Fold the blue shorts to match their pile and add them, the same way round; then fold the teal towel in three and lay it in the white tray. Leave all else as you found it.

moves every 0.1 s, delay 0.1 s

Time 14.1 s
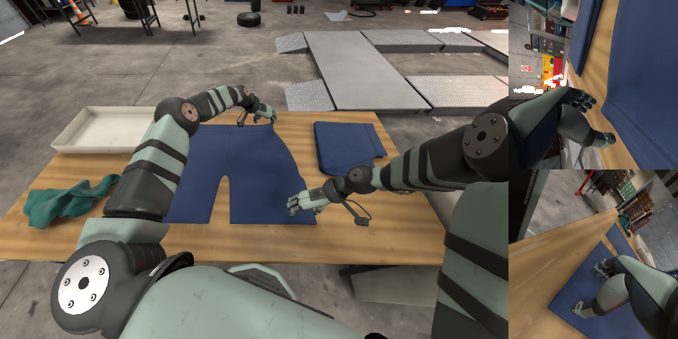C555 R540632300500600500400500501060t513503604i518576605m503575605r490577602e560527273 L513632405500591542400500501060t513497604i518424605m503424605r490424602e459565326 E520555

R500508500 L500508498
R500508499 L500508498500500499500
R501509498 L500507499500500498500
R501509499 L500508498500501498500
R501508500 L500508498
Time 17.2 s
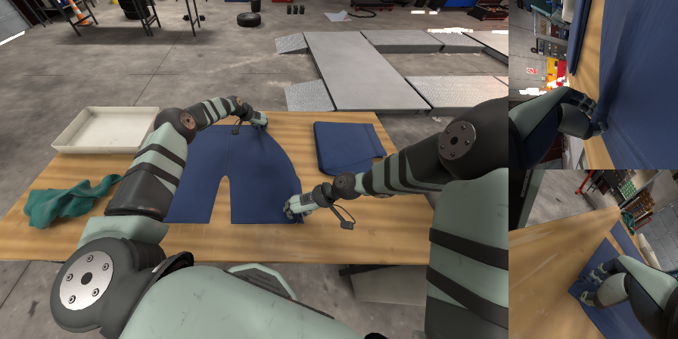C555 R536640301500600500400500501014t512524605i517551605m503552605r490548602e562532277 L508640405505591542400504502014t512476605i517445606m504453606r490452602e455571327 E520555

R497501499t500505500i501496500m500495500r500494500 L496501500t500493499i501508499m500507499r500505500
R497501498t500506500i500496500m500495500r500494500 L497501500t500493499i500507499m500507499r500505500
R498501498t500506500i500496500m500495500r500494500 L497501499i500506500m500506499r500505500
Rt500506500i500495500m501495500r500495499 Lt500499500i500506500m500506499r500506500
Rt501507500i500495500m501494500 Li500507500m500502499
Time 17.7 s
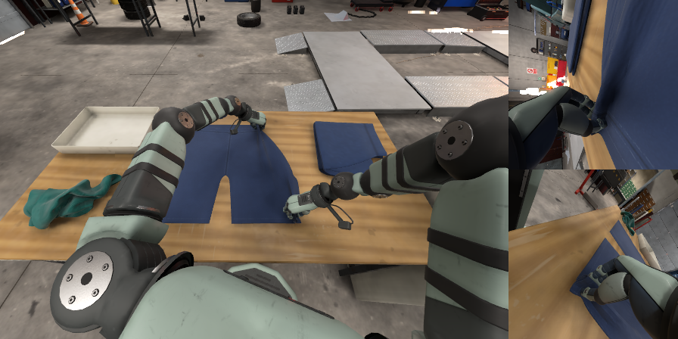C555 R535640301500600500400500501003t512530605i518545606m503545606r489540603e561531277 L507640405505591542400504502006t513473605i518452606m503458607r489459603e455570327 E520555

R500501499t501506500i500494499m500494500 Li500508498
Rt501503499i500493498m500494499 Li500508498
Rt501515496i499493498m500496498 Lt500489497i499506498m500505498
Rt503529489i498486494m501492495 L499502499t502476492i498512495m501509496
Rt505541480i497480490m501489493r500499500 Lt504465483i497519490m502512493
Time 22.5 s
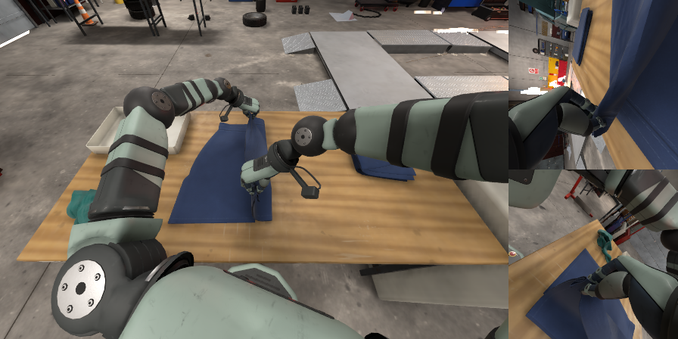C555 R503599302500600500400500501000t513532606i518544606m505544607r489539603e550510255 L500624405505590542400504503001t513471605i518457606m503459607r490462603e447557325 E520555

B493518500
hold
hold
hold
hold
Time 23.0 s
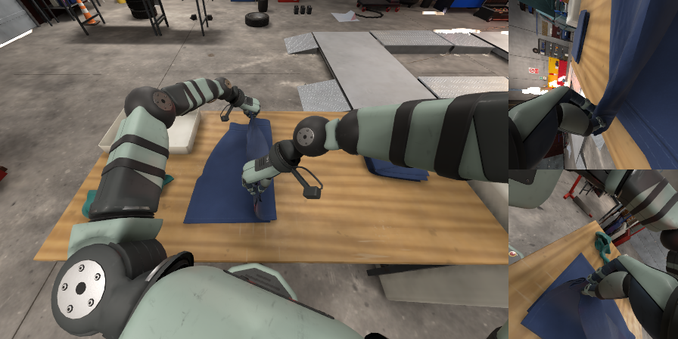C555 R503599302499600500400499501000t513532606i518544606m505544607r489539603e551510255 L500624405504590542400503503001t513471605i518457606m503459607r490462603e448557325 E520555

hold
hold
hold
hold
hold
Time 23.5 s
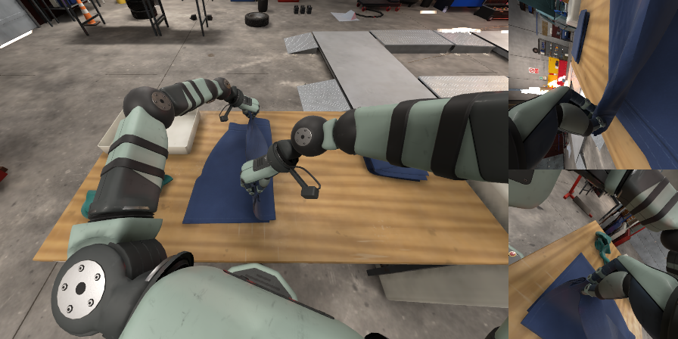C555 R502599302500600500400500501000t513532606i518544606m505544607r489539603e551510255 L500624405505590542400504503001t513471605i518457606m503459607r490462603e448557325 E520555

L500499498
hold
hold
hold
hold
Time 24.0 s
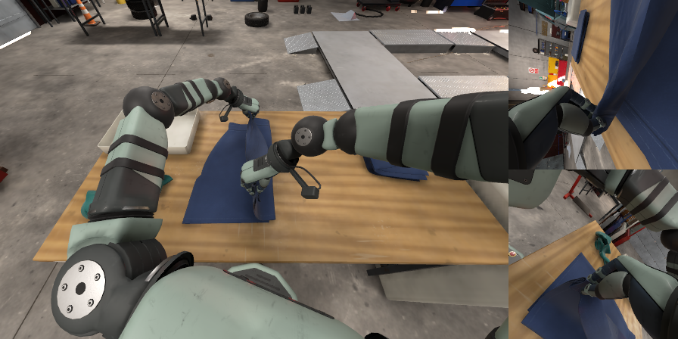C555 R502599302500600500400500501000t513532606i518544606m505544607r489539603e551510255 L500624405504590542400504503001t513471605i518457606m503459607r490462603e448557325 E520555

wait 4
Re514503505
Re529506508
Re535509509
Re534512510
Re532514511
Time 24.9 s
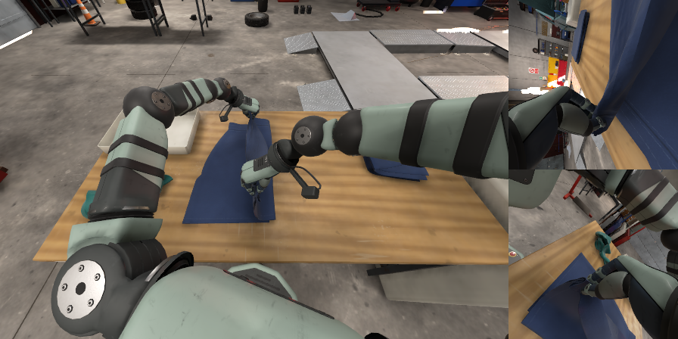C555 R502599302499600500400499501000t513532606i518544606m505544607r489539603e565513257 L500624405504590542400504503001t513471605i518457606m503459607r490462603e448557325 E520555

Re531517513
Re528519513
R500499499e525521513
Re522523514
Re520525514
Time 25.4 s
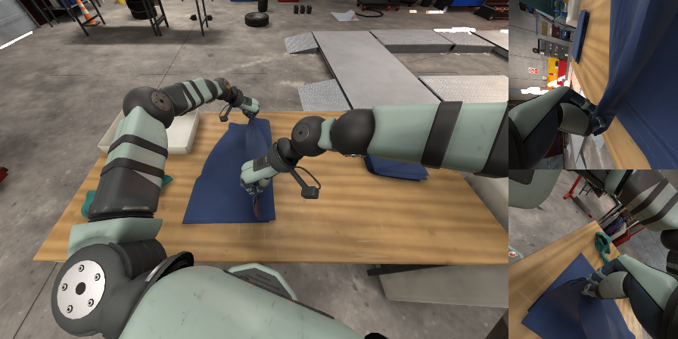C555 R502599302499600500400499501000t513532606i518544606m505544607r489539603e579523264 L499624405504590542400504503001t513471605i518457606m503459607r490462603e448557325 E520555

Re518527515
Re515528515
Re512528514
R499500498
R496501498e498507506 L499499499
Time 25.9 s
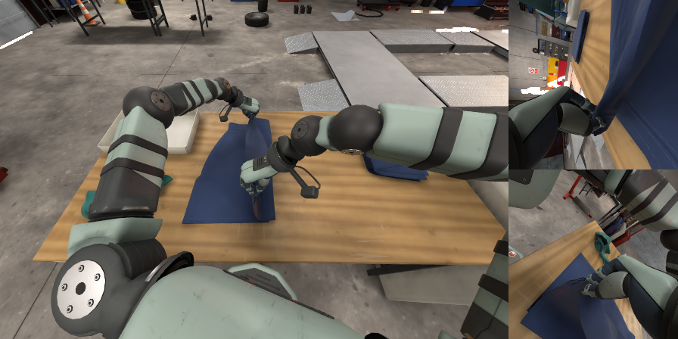C555 R502599302499600500400499501000t513532606i518544606m505544607r489539603e586536271 L499624405504590542400504503001t513471605i518457606m503459607r490462603e447557325 E520555

R491503498e493504507 L497500498
R486505498e490504509 L496502498
R482508498 L496502499
R479510499 L496503499
R478512498 L495504499
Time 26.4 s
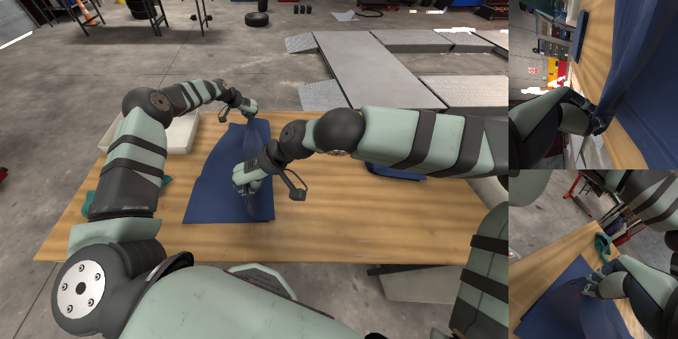C555 R494603302500600500400500501000t513532606i518544606m505544607r489539602e580538275 L498626405504590542400504503001t513471605i518457606m503459607r490462603e446558325 E520555

R477513497 L495504498
R478513498 L495504498
R479514498 L495504499
R480515498 L495504499
R481516498 L496504499
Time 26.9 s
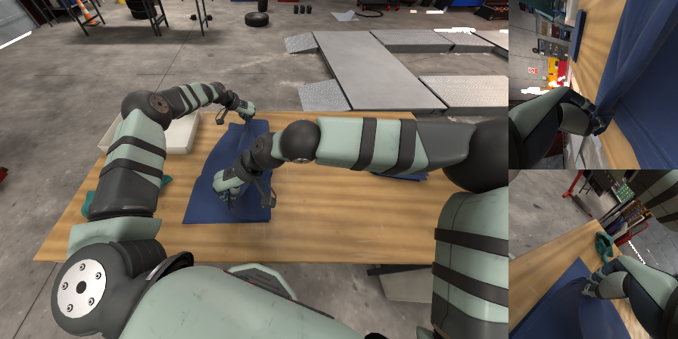C555 R482610301500600500400500501000t513532606i518544606m505544607r489539602e569542281 L495628405504590542400504503001t513471605i518457606m503459607r490462603e445560325 E520555

R482516498 L497505499
R483517497 L497505499
R484518498 L497504499
R484519498e485517508 L497504499
R484520497 L497505499
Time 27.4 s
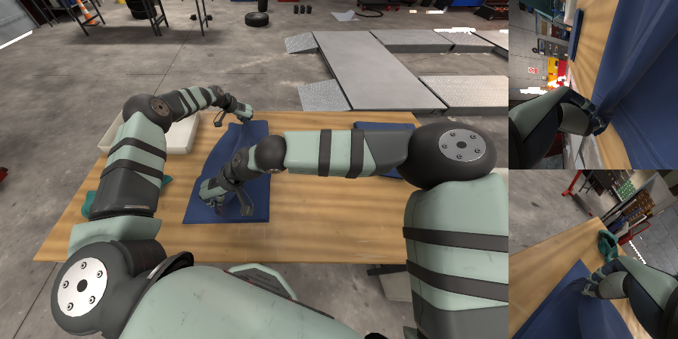C555 R472621301500600500400500501000t513532606i518544606m505544607r489538602e560548286 L493632406505590542400504503001t513471605i518457606m503459607r490462603e445562326 E520555

R485521497 L497506499
R486521498 L497505498
R487521498 L498505498
R491518497 L499504499
R493515498 L499503499
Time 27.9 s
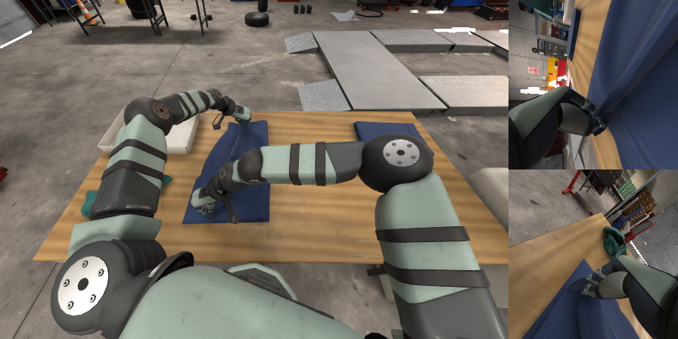C555 R465633301500600500400500501000t513532606i518544606m505544607r489538602e552556288 L491635406504590542400504503001t513471605i518457606m503459607r490462603e444565326 E520555

R495511498 L500502499
R497506497 L500501499
R499503497
hold
hold
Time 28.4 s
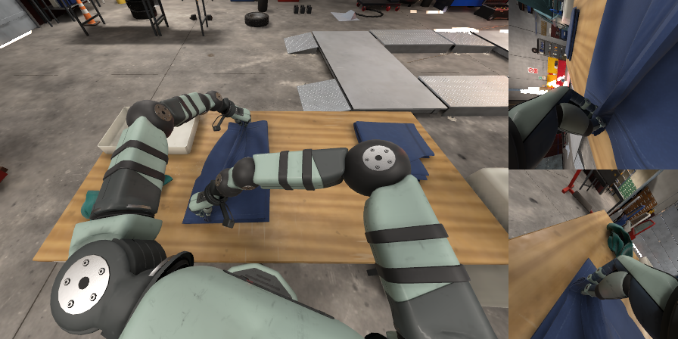C555 R463636301500600500400500501000t513532606i518544606m505544607r489538602e549558288 L491636406505590542400504503001t513471605i518457606m503459607r490462603e444565326 E520555

hold
R501500496t505536481i498480490m499489493r500502500 L500499498t504467484i498519491m501511494r500498500
R502501494t502516493i499497498m499503498r499510502 L499499498t501486495i499502498m500496499r499487502
R502501494t500487499i500518500m499520499r498527502 L498499498t499511500i500481501m500480500r498476501
R502501495t501475499i500528500m501525500r500529500 L498499498t499523500i500475500m500475499r499473500
R501500496t501470499i500525499m501520500r501519499 L498499498t500526500i500474499m500478499r501482499
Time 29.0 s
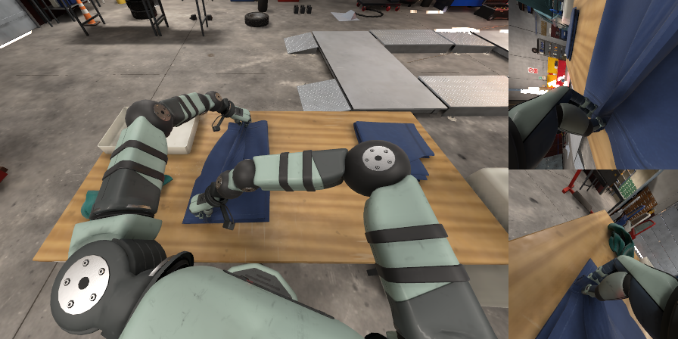C555 R463637299500600500400500501012t512529605i517553606m503555606r488556605e550558289 L490636406505590543400504503014t513474604i518448606m503447607r488445604e444565326 E520555

Rt500481499i500514498m500512499r502508498 L498499498t500515499i500485498m500486498r502492499
R499499499t500493499i500504499m500505499r501505499 L497499498t500504499i500494499m500493499r501493499
R498499500 L496499498r500495499
R497499499t500501500i500499500 L496499497
R497499499i500499500 L496499498
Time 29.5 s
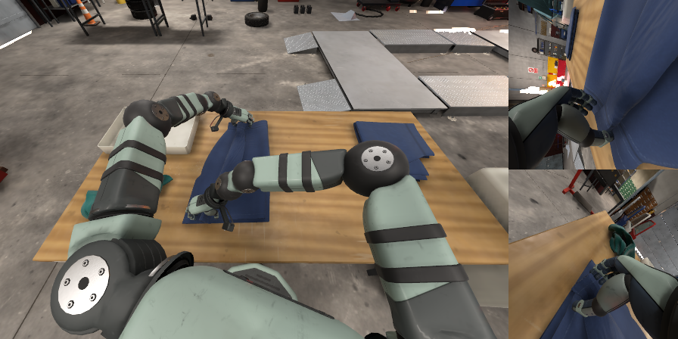C555 R462637299500600500400500501054t513506604i518572605m503572605r489571602e549559289 L488637406504590542400504502053t512493604i518428605m503428605r489428602e442565326 E520555

R496499499 L495499498
R495500499 L494499498
R494500498 L494498498
R493499498 L494498498
R493499499 L493499498
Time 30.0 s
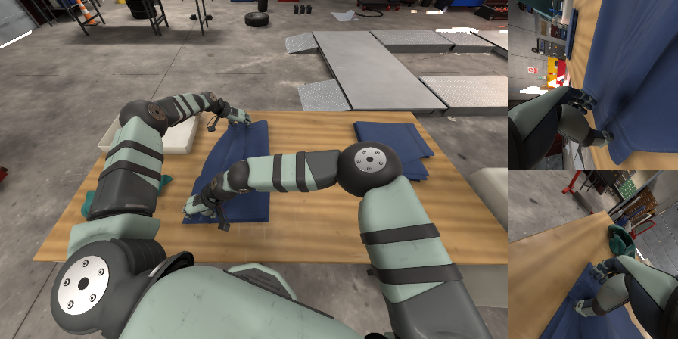C555 R459637299500600500400500501053t513507604i518571605m503572605r489572602e546559288 L485637406504590542400504502053t512493604i518428605m503428605r489428602e441565325 E520555

R492499499 L493499498
R491499499 L492499498
R490499499e493511501 L492499498
R488499499501500501500e495527503 L491498499
R489499499e499538504 L491499499
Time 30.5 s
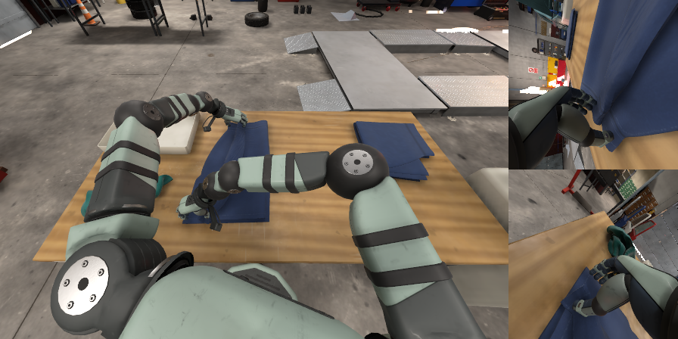C555 R453637299499600500400499501053t513507604i518571605m503572605r489572602e542564289 L480636406505590543400504503053t512493604i518428605m503428605r489428602e438565325 E520555

R496500499500500500500e500529503 L495499498
R500500499
hold
hold
R500500499500500501500 L500499498
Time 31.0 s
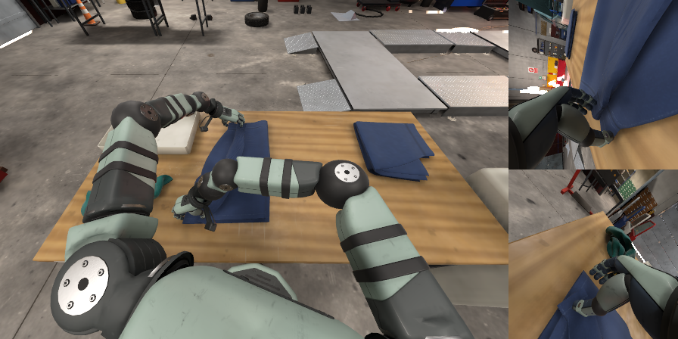C555 R452637299499600500400499501053t513507604i518571605m503572605r489572602e542572289 L479637406504590542400504503053t512493604i518428605m503428605r489428602e437565325 E520555

R501501499 L500500499
R501501499500500502500 L500501499
R501501499 L500501498
hold
hold
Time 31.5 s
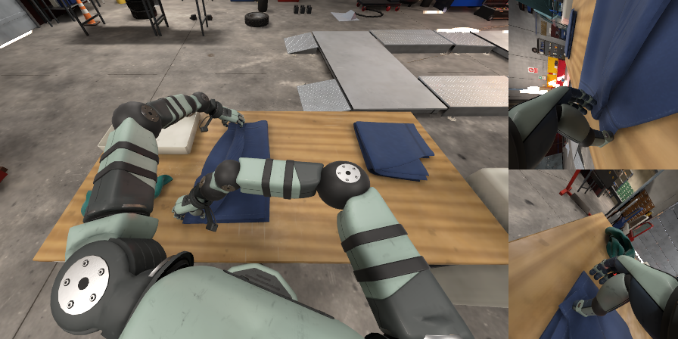C555 R452638299497600500400497501053t513507604i518571605m503572605r489572602e543573289 L478638406504590542400504503053t512493604i518428605m503428605r489428602e437566325 E520555

hold
B499504500
B495514500
B490527500
B487536500
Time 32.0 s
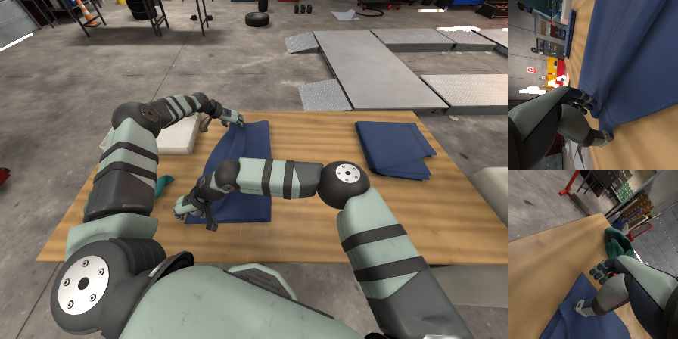C555 R451638299496600500400496501053t513507604i518571605m503572605r489572602e540573289 L477637405504590542400503503053t512493604i518428605m503428605r489428602e435566325 E520555

B488535500
B491526500
R505499500500500501500 B496511500
R508498499
hold
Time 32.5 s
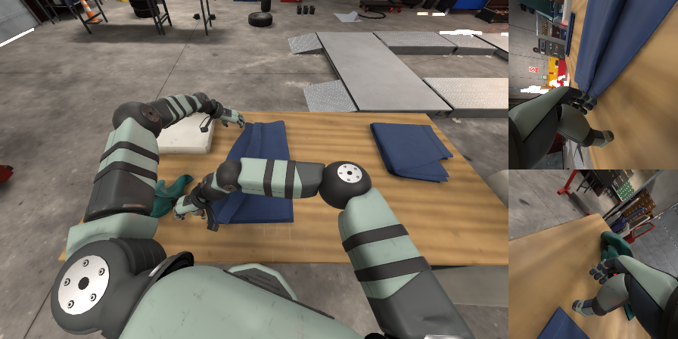C555 R453638299496600500400496501053t513507604i518571605m503572605r489572602e544573290 L479637406504590542400504503053t512493604i518428605m503428605r489428602e438565325 E520555

hold
hold
hold
hold
hold
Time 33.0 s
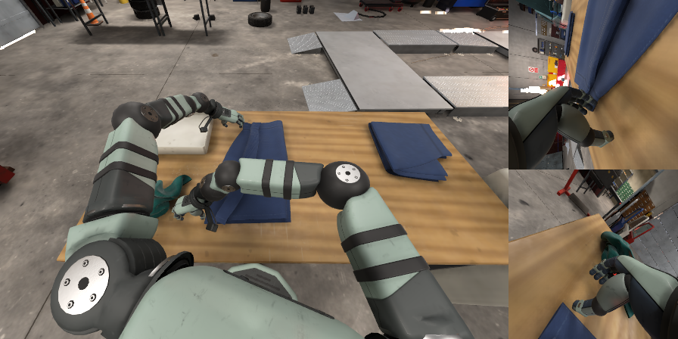C555 R452638299497600500400497501053t513507604i518571605m503572605r489572602e544573289 L479638406505590542400504503053t512493604i518428605m503428605r489428602e438566325 E520555

hold
hold
R502496500 L500496497t500501500i500499500r500499500
R504492501 L500493496499500501500t500504500i500496500m500496500r500496500
R508486503500500499500 L501489495498499501500t500508500i500493500m500492500r500492500
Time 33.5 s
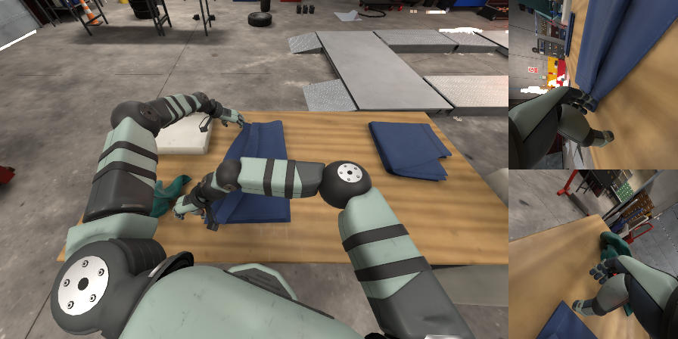C555 R453637300497600500400497501053t513507604i518571605m503572605r489572602e545572290 L479637405504591542400503503055t512494604i518427605m503427605r489427602e437564324 E520555

R512483506 L502486494498499502500t500510500i500490500m500490500r500490500
R516485509501500499500 L501486491497499503500t500511500i500492500m500489500r500491500
R521489511501500499500 L501486488496498503500t500510499i500491499m500490500r500490500
R525492513500499499500 L501489486495498503500i500493499m500493500
R527495515500499499500 L502492484495498503500i500496499
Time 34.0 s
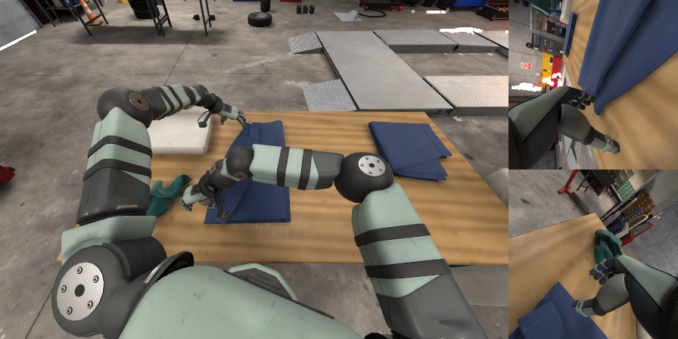C555 R462630305499600500400499500053t513507604i518571605m503572605r489572602e552566290 L479630400499593536400499500081t512509604i518412604m503412605r489411603e437555323 E520555

R530496517500500498500 L502493481495498503500
R532496517e521498499 L502493479494497502500
R533497516500500499500e519499498 L502494477494497502500
R533497517500499499500e520498498 L503495476494497503500
R534497519 L504495475494497503500
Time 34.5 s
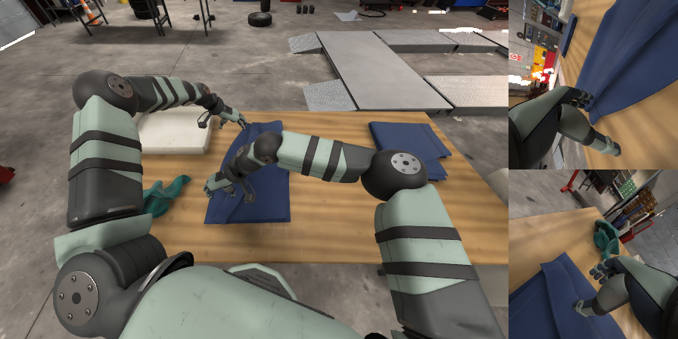C555 R481628316501600500400501499053t513507604i518571605m503572605r489572602e563565289 L479628388492597524400493494081t512510603i518411604m503410605r489410602e436546319 E520555

R535498519500500499500 L504495475494497503500
R535498519500500498500 L504496475494496502500
R534498519 L504497475495496502500
R534498520500499499500 L504497475495496502500
R534499520500499499500 L505497476494497502500
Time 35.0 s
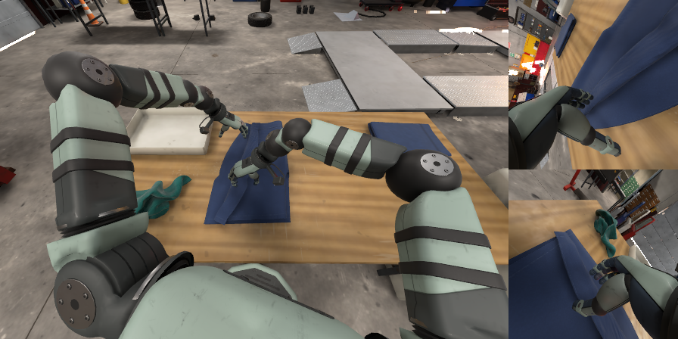C555 R498628327503600500400503499053t513507604i518571605m503572605r489572602e572562287 L481627375487598514401488489081t512510603i518411604m503410605r489410602e434537315 E520555

R533499520500499499500 L505498477494497502500
R531499521501499498500 L505499478495496502500e500496496
R530500521 L506501479495496502500e501497497
R528502520500499499500 L507503480495496502500e504499500
R525506520500498499500 L509505482495496502500e505500502
